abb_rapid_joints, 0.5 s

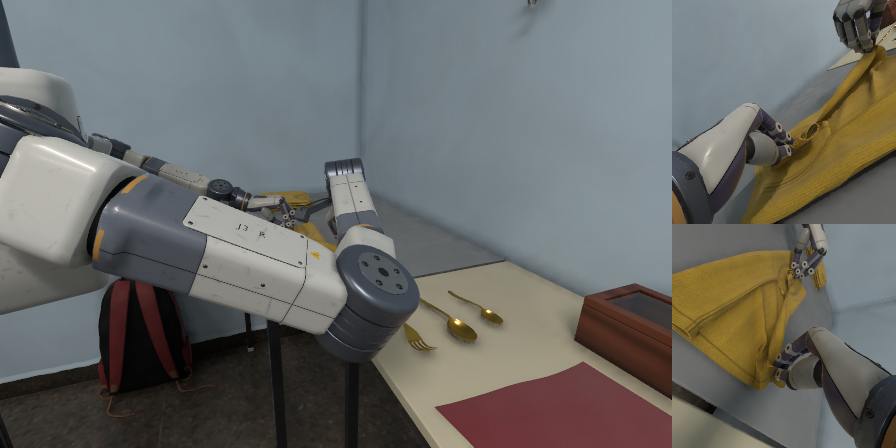R joints 59 29 -60 98 57 -65 -28, 603 -39 842, 40 -11 -91, 21 98 -3, 0, tips 18 39 126, 24 53 126, 9 52 128, -13 47 122, -28 49 109. L joints 65 69 -91 105 -38 -7 115, 599 250 819, 49 -30 -82, -70 43 -57, 0, tips 15 -39 125, 23 -51 126, 4 -51 126, -13 -47 122, -27 -49 109. Torso joints 598. Camera 117 -618 1142, 58 76 -31, 79 -61 0
T_ROB_R: MoveAbsJ [58.8,29.2,-59.7,98.1,57.0,-64.5,-27.7], vmax, fine, tool0;
T_ROB_R: g_MoveTo 0.0;
T_ROB_R: Set_thumb [17.8,38.6,125.5];
T_ROB_R: Set_index [24.5,52.5,126.0];
T_ROB_R: Set_middle [9.0,52.3,127.7];
T_ROB_R: Set_ring [-12.7,47.0,122.0];
T_ROB_R: Set_little [-27.5,48.9,109.2];
T_ROB_L: MoveAbsJ [64.9,69.4,-91.0,105.1,-38.2,-7.4,115.2], vmax, fine, tool0;
T_ROB_L: g_MoveTo 0.0;
T_ROB_L: Set_thumb [14.6,-39.2,125.3];
T_ROB_L: Set_index [22.8,-50.7,125.8];
T_ROB_L: Set_middle [4.3,-50.7,125.5];
T_ROB_L: Set_ring [-12.8,-46.6,121.9];
T_ROB_L: Set_little [-27.2,-48.7,109.5];
Set_torso [597.9];

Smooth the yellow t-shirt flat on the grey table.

T_ROB_R: MoveAbsJ [53.6,30.9,-62.6,109.9,36.2,-63.5,-16.9], vmax, fine, tool0;
T_ROB_R: Set_thumb [18.9,72.8,108.6];
T_ROB_R: Set_index [19.4,35.3,117.6];
T_ROB_R: Set_middle [5.2,38.6,120.9];
T_ROB_R: Set_ring [-12.6,47.3,122.0];
T_ROB_R: Set_little [-27.7,49.1,109.2];
T_ROB_L: MoveAbsJ [64.9,69.4,-91.0,105.1,-38.2,-7.4,115.1], vmax, fine, tool0;
T_ROB_L: Set_thumb [18.6,-72.6,109.6];
T_ROB_L: Set_index [18.5,-31.3,116.9];
T_ROB_L: Set_middle [4.8,-42.0,120.8];
T_ROB_L: Set_ring [-12.8,-46.5,121.8];
T_ROB_L: Set_little [-27.1,-48.6,109.5];
